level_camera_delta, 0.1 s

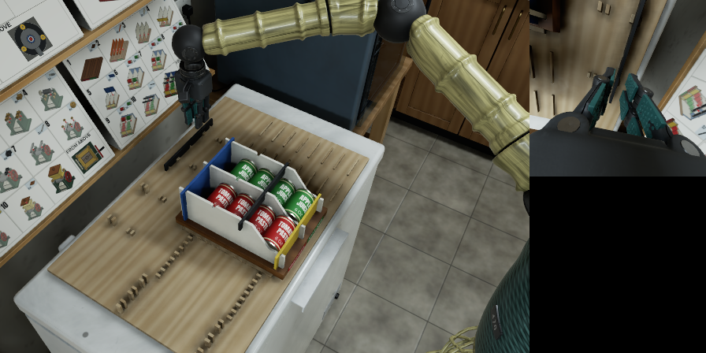R -147 938 1032, 0 100 1, -86 0 51, 20. Camera 1884, 3 75 66, 100 -4 0

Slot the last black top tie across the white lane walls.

R491515486
